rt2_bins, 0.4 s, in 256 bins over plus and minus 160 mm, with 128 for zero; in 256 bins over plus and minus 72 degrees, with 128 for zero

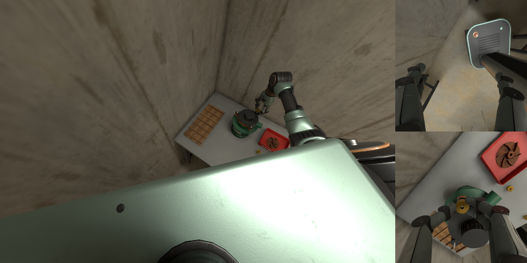R 487 -488 194, 0 1 -100, -100 -3 0, 15, tips 0 -17 145, 12 15 146, -12 16 146. L 70 274 54, 0 0 -100, -27 -96 0, 126, tips 0 75 146, 12 -74 147, -12 -74 147. Base. Camera 112 -16 867, 42 -10 -90, -23 -97 0

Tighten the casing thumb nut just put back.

0 128 128 133 128 128 164 209 128 120 130 128 135 129 128 135 129 128 128 128 128 128 128 0 128 128 128 128 128 128 128 128 128 128 128 128
